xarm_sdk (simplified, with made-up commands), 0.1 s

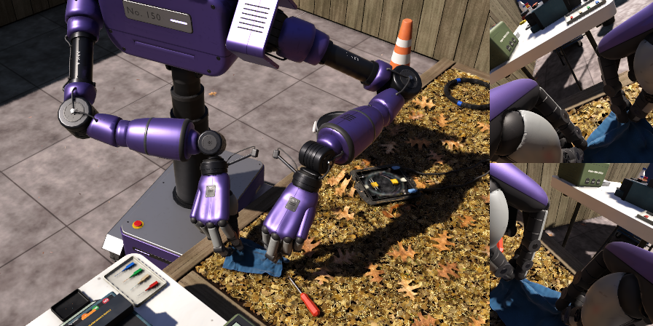R 465 440 612, -5 32 -95, 98 19 1, 0, tips 23 78 216, 43 92 221, 11 109 218, -18 75 98, -39 73 89. L 457 579 638, 0 -9 -100, -100 5 0, 0, tips 25 -71 215, 41 -85 219, 11 -92 217, -18 -75 98, -39 -73 89. Camera 1665 1085 2066, -69 -35 -63, -45 89 0
right.set_servo_cartesian([464.5, 439.8, 611.8, 179.2, -18.7, 101.2])
right.set_gripper_position(0)
right.move_thumb(22.6, 77.7, 216.0)
right.move_index(42.7, 91.5, 220.9)
right.move_middle(11.1, 108.9, 217.7)
right.move_ring(-17.8, 75.4, 97.5)
right.move_little(-38.7, 72.9, 88.5)
left.set_servo_cartesian([457.2, 578.9, 638.1, -180.0, -5.1, -93.1])
left.set_gripper_position(0)
left.move_thumb(25.5, -70.5, 214.7)
left.move_index(40.8, -85.2, 218.9)
left.move_middle(10.8, -92.0, 216.6)
left.move_ring(-17.8, -75.1, 97.8)
left.move_little(-38.7, -73.1, 88.7)

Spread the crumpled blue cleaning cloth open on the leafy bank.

right.set_servo_cartesian([472.3, 439.2, 634.1, 179.9, -19.0, 101.0])
right.move_thumb(27.6, 87.7, 213.0)
right.move_index(39.7, 79.5, 216.9)
right.move_middle(11.1, 106.9, 216.7)
right.move_ring(-17.5, 75.4, 97.2)
right.move_little(-37.5, 72.1, 89.1)
left.set_servo_cartesian([464.6, 580.1, 645.3, -180.0, -5.1, -93.1])
left.move_thumb(27.6, -77.0, 212.6)
left.move_index(39.1, -79.5, 216.7)
left.move_middle(10.6, -90.6, 216.1)
left.move_ring(-17.5, -75.3, 98.0)
left.move_little(-37.7, -72.8, 88.8)
